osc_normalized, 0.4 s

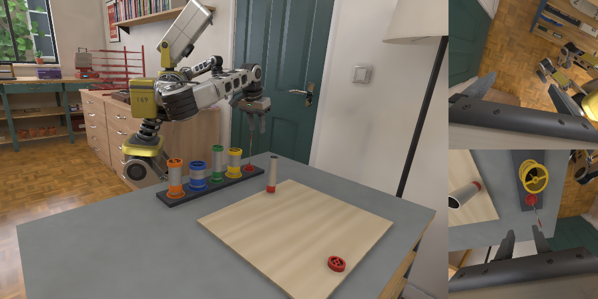R 382 -305 198, 24 19 -95, -63 78 0, 36. L 299 295 226, 11 -13 -98, -74 -68 0, 110. Base. Camera 145 -1204 427, 12 94 -32, 99 -11 4

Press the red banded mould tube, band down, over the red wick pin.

[0.101, -0.544, -0.045, 0.063, -0.079, -0.244, 0.16, 0.000, 0.000, 0.000, 0.000, 0.000, 0.000, -1.00, 0.000, 0.000, 0.000]
